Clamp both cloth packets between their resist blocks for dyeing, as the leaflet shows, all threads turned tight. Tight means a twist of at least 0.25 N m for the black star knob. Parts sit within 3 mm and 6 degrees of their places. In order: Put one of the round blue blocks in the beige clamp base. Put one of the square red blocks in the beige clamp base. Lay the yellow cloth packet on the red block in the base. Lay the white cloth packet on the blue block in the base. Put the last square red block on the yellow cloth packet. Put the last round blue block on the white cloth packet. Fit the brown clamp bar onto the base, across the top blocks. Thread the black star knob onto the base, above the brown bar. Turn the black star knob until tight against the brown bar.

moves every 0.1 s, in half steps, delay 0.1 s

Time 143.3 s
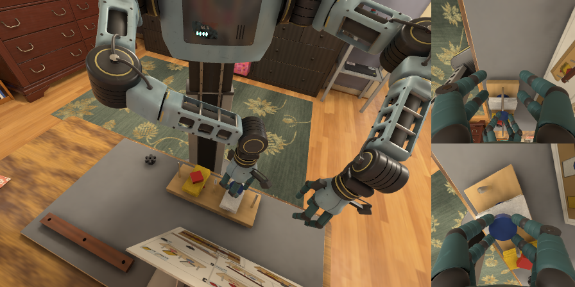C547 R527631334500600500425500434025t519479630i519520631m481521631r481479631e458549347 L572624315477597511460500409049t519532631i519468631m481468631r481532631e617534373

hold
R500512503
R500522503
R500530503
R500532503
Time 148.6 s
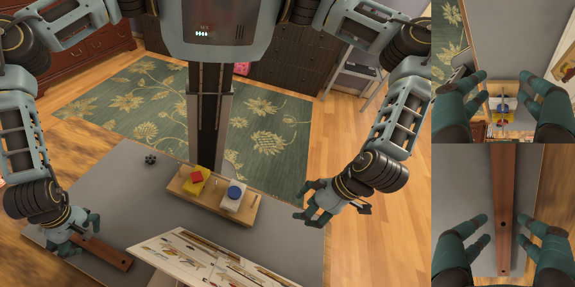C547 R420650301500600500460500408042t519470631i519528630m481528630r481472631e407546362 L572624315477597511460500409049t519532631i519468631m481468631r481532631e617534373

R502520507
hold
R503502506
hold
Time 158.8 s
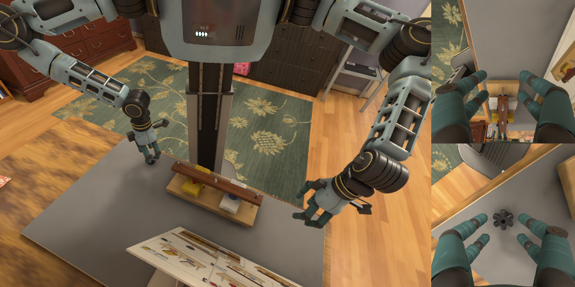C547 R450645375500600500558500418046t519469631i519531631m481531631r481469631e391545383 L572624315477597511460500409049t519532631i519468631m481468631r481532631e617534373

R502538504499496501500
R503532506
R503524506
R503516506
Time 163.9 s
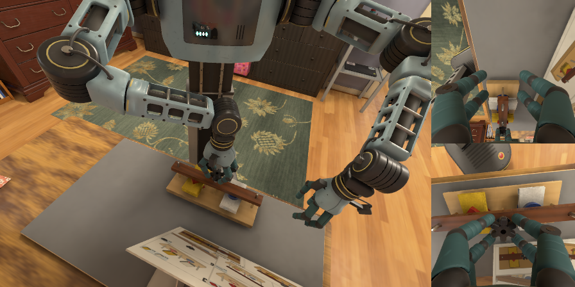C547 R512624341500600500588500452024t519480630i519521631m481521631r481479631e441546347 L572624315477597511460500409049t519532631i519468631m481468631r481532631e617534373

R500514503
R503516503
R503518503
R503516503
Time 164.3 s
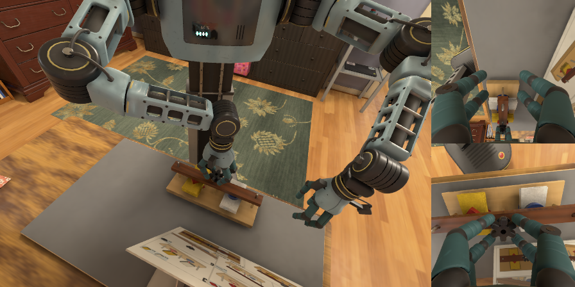C547 R511626341500600500588500452024t519480630i519521631m481521631r481479631e441548347 L572624315477597511460500409049t519532631i519468631m481468631r481532631e617534373

R502514504
hold
R502504504
hold
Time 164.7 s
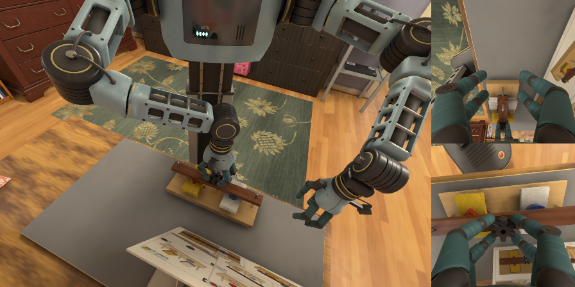C547 R511628341500600499588500452024t519480630i519521631m481521631r481479631e441548347 L572624315477597511460500409049t519532631i519468631m481468631r481532631e617534373

hold
R502504504500542500500
R502504504500586500500
R502504504500622500500
R502504504500634500500
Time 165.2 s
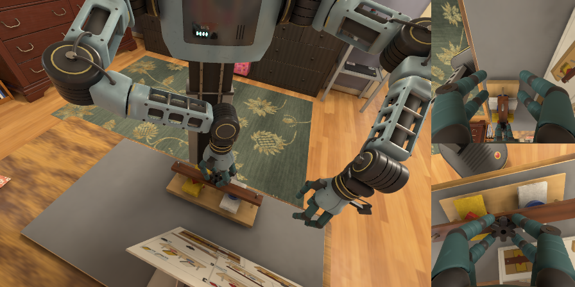C547 R511628341500600499572499430024t519480630i519521631m481521631r481480631e441550348 L572624315477597511460500409049t519532631i519468631m481468631r481532631e617534373

R502504504500636500500
R502504504500636500500
R502504504501636499500t500511497i501480492m501481493r501520492
R502504504500638500500
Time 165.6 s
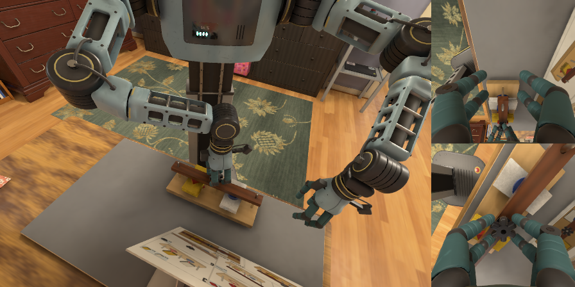C547 R512628341500600500503500400024t519480630i519521631m481521631r481480631e440554350 L572624315477597511460500409049t519532631i519468631m481468631r481532631e617534373

R502504504500638500500
R502504504500638500500
R502504504500638500500
R500504506500636500500
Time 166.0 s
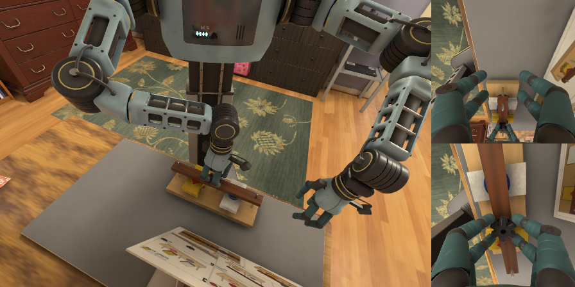C547 R512628341500600500431500427025t519480631i519521631m481521631r481480631e439559352 L572624315477597511460500409049t519532631i519468631m481468631r481532631e617534373

R500504506500636500500
R500504506500636500500
R500504506500638500500e490536526
R500504506499638501500
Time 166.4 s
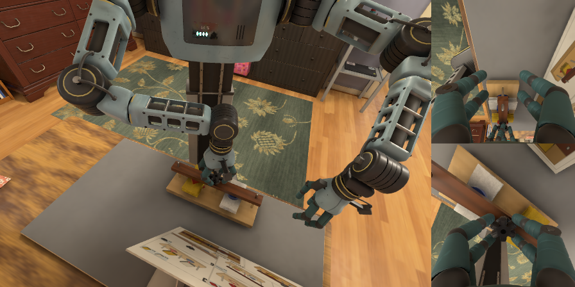C547 R511628341501600500400501496025t519480631i519521631m481521631r481480631e438564356 L572624315477597511460500409049t519532631i519468631m481468631r481532631e617534373

R500504506499638501500
R502504504500636500500
R502504504500636500500t499512496i501480492m501481493r501521491
R503504506500636500500i501480492m501481493r501521491
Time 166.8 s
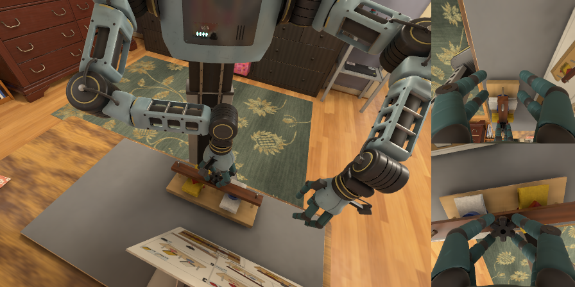C547 R511628341501600500427501568025t519480631i519521631m481521631r481479631e439570360 L572624315477597511460500409049t519532631i519468631m481468631r481532631e617534373

R503504506501638501500i501480492m501481493r501521491
R503504506501638501500i501480492m501481493r501521491
R503504506501638501500i501480492m501481493r501521492e504536537
R502504507500636500500i501480492m501481493r501521492e501524525
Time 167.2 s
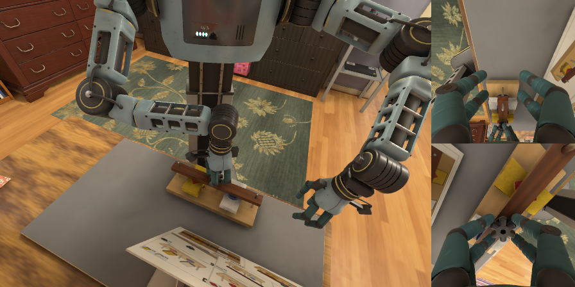C547 R511628341500600500496500600025t519480631i519520631m481521631r481479631e440576365 L572624315477597511460500409049t519532631i519468631m481468631r481532631e617534373

R502504507500636500500i501480492m501481493r501521492e496516519
R503504506500636500500i501480493m501481493r501521492e495504506
R502504504500638500500i501481493m501481493r501521492e493498499
R502504504500630500500i501480493m501481493r501521492
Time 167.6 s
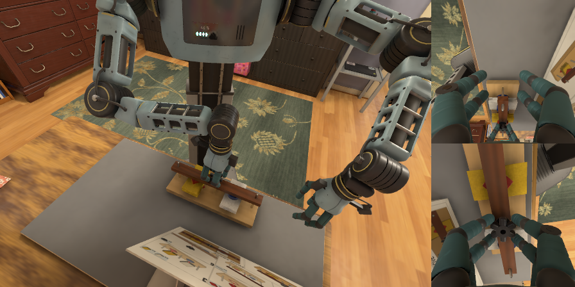C547 R511628341500600500567500574024t519480631i519520631m481521631r481479631e441578367 L572624315477597511460500409049t519532631i519468631m481468631r481532631e617534373

R502504504501594501500i501480493m501481493r501521492
R502504504501552501500i501480492m501481493r501521492
Ri501480492m501481493r501521492
Ri501480492m501481493r501521492
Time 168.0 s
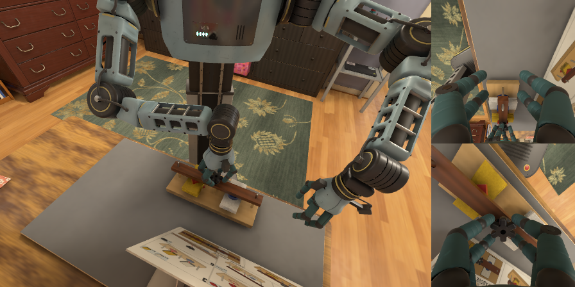C547 R511628341500600500595500533024t519480631i519521631m481521631r481479631e442579369 L572624315477597511460500409049t519532631i519468631m481468631r481532631e617534373

Ri501480492m501481493r501521492
Ri501480492m501481493r501521492
Rt500506498i501490497m501490497r501511497
R502504504500496500500t500501500i500501500m500501500r500501500
R502504504500494500500t500498500i500502500m500502500r500498500
R503504506500492500500t500496500i500504500m500504500r500496500
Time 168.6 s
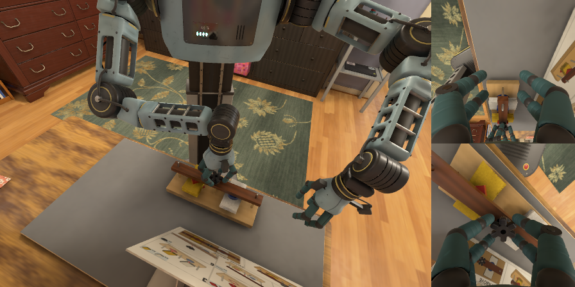C547 R511628341500600500594500533028t519479631i519523631m481523631r481478631e441579369 L572624315477597511460500409049t519532631i519468631m481468631r481532631e617534373

R503504506500480500500t500491500i500508500m500508500r500491500
R502502504500462500500t500490500i500509500m500509500r500491500
R503502503500432500500t500494500i500506500m500506500
R501500501500400500500m500502500r500497500
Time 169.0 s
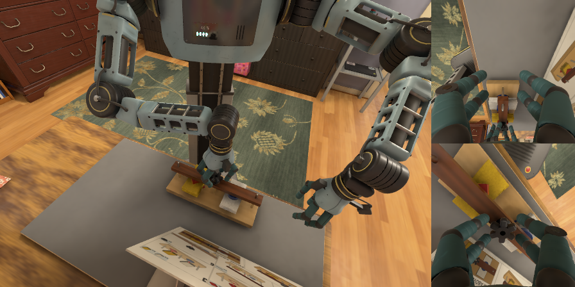C547 R511629342500600500586500550045t519469631i519530631m481531631r481470631e441578367 L572624315477597511460500409049t519532631i519468631m481468631r481532631e617534373

R501502501500374500500
R501500501500362500500r500501500
R502502504500356500500
R502500504500356500500
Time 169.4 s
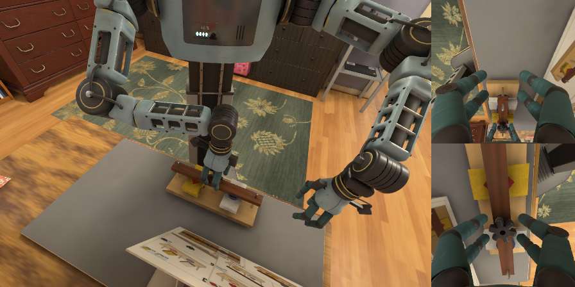C547 R511629341501600500529500596045t519469631i519531631m481531631r481469631e439572362 L572624315477597511460500409049t519532631i519468631m481468631r481532631e617534373

R502502504500356503500
R503500503499356501500
R501502501500356500500
R501500501500356500500
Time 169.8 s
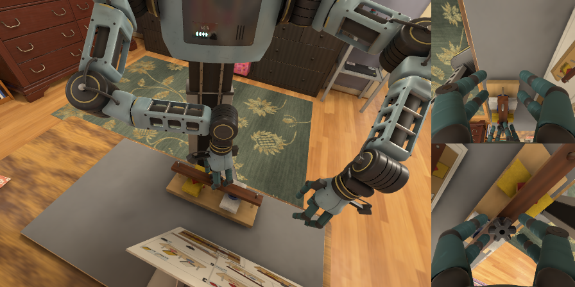C547 R511629341500600499448501586045t519469631i519531631m481531631r481469631e439566357 L572624315477597511460500409049t519532631i519468631m481468631r481532631e617534373

R500502503501356501500
R502500504501356501500
R502500504501356501500
R503500503500356500500
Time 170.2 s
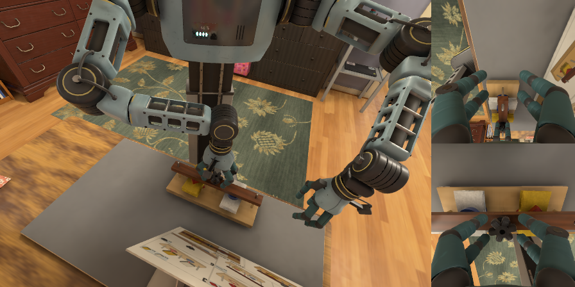C547 R511629341500600500402500520045t519469631i519531631m481531631r481469631e439560353 L572624315477597511460500409049t519532631i519468631m481468631r481532631e617534373

R503502503500356500500
R503502503500356500500
R503500503500356500500
R500500503501356501500
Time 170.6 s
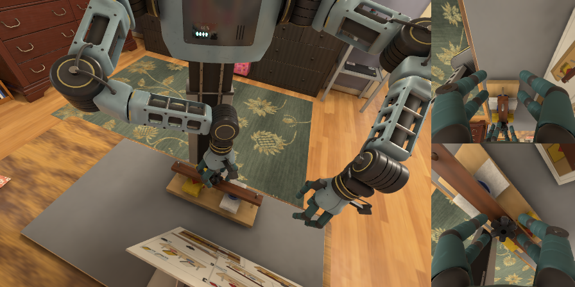C547 R511629341500600499419500441045t519469631i519531631m481531631r481469631e440555350 L572624315477597511460500409049t519532631i519468631m481468631r481532631e617534373

R500500503501356501500
R502502504501356501500
R503502503500356500500
R503502503500356500500
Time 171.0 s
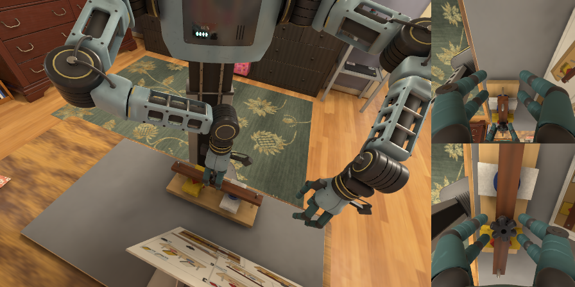C547 R511629341500600499489499401045t519469631i519531631m481531631r481469631e441550348 L572624315477597511460500409049t519532631i519468631m481468631r481532631e617534373

R503500503501356501500
R503500503501356501500
R501500501501356501500
R502502504500356500500
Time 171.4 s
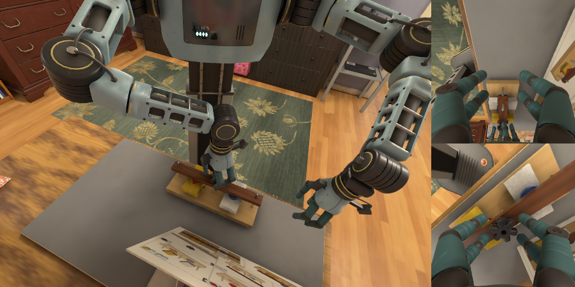C547 R511629341500600500566500425045t519469631i519531631m481531631r481469631e443545346 L572624315477597511460500409049t519532631i519468631m481468631r481532631e617534373

R502502504500380500500
R502502504500424500500
hold
hold
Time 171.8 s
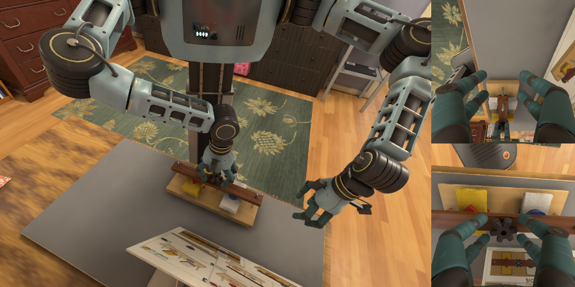C547 R511629342500600500595500469045t519469631i519531631m481531631r481469631e444543345 L572624315477597511460500409049t519532631i519468631m481468631r481532631e617534373

hold
hold
R503500503500504500500t500506500i500494500m500494500r500506500
R503500503500508500500t500512500i500488500m500488500r500512500
R503500503500528500500t500512500i500488500r500512500
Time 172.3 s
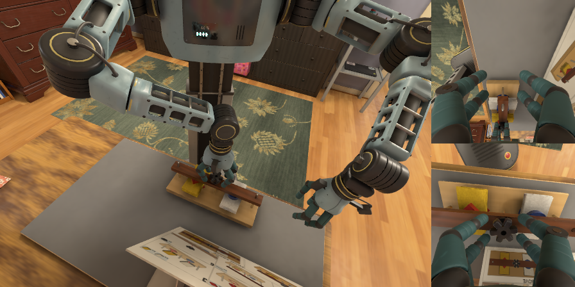C547 R511629341500600500595500469036t519474631i519527631m481527631r481474631e443543345 L572624315477597511460500409049t519532631i519468631m481468631r481532631e617534373

R502502504501552501500t500502499i500497499m500497499r500504499
R500502503501586501500t500503498i500493497m500491497r500507497
R502502504500614500500t500508497i500487495m500484495r500513495
R502500504499634501500t500510497i500485495m500483495r500514495
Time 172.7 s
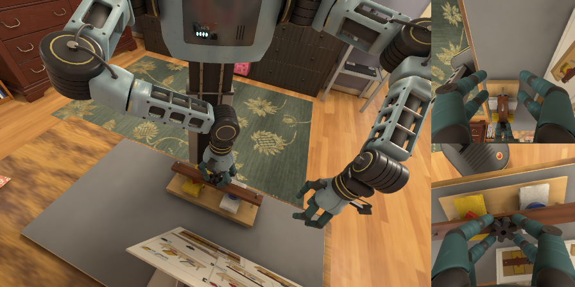C547 R511629341500600500574500433022t519479630i519518629m481522630r481483629e443545346 L572624315477597511460500409049t519532631i519468631m481468631r481532631e617534373

R502500504499642501500t500510497i500487495m500483494r500513495
R502500504500646500500i500489496m500483494r500511496
R502500504499646499500r500510496
R502500504500646500500
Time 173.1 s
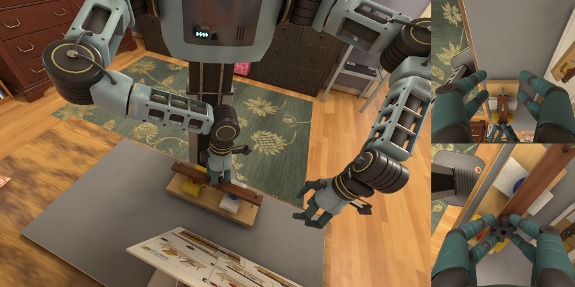C547 R511629341500600500501500400020t519480630i519516629m481521630r481485629e441549347 L572624315477597511460500409049t519532631i519468631m481468631r481532631e617534373

R502500504500644500500
R502500504500644500500
R502500504499644501500
R502500504499646501500
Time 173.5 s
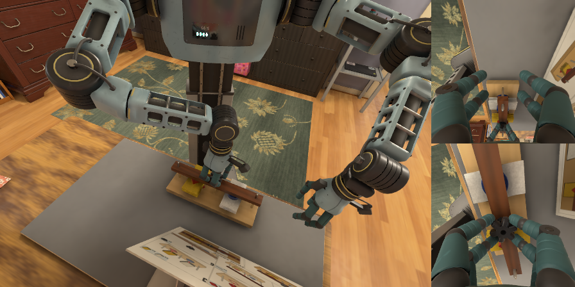C547 R511629341500600500427500432020t519480630i519516629m481521630r481485629e440554349 L572624315477597511460500409049t519532631i519468631m481468631r481532631e617534373

R502500504499646501500
R502500504500646500500
R502500504500644500500
R502500504500644500500
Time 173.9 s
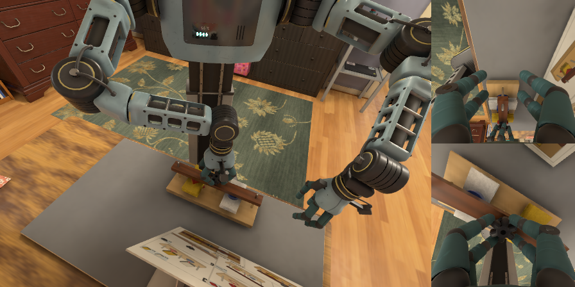C547 R511629341500600500400500509019t519480630i519516629m481520630r481485629e439559352 L572624315477597511460500409049t519532631i519468631m481468631r481532631e617534373

R502500504499644501500
R502500504499646501500
R502500504499646501500
R502500504500646500500
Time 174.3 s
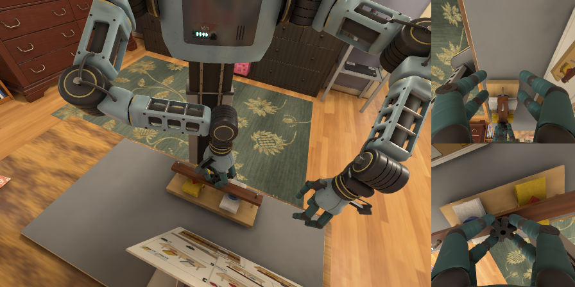C547 R511629341500600500440500580019t519480630i519516629m481520630r481484629e439564355 L572624315477597511460500409049t519532631i519468631m481468631r481532631e617534373

R502500504500644500500
R502500504500644500500
R502500504499644501500
R502500504499646501500e500538535
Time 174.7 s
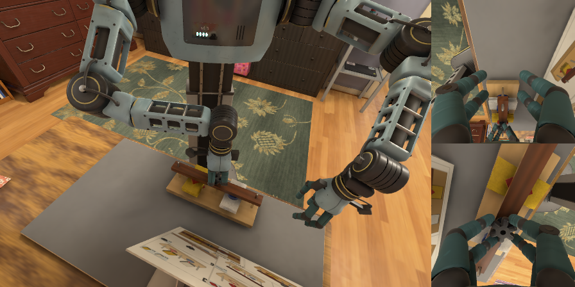C547 R511629341500600500518500598019t519480630i519516629m481520630r481484629e439570360 L572624315477597511460500409049t519532631i519468631m481468631r481532631e617534373

R502500504500646500500
R502500504500646500500
R502500504500638500500
R502500504500598500500
